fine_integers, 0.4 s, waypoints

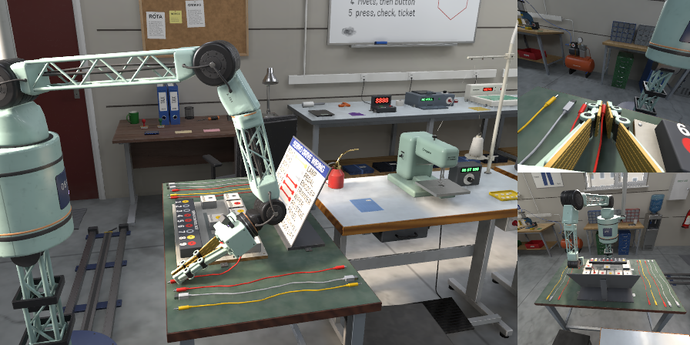R 500 -303 825, -86 -15 -49, -17 99 0, 10. Base. Camera 489 -1459 1556, 20 92 -34, 98 -21 0
49957,-30280,82513,1730,-20830,1039,981,0,0,0

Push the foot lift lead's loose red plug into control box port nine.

49807,-27908,88340,5119,-22877,908,0,-6,3,-1
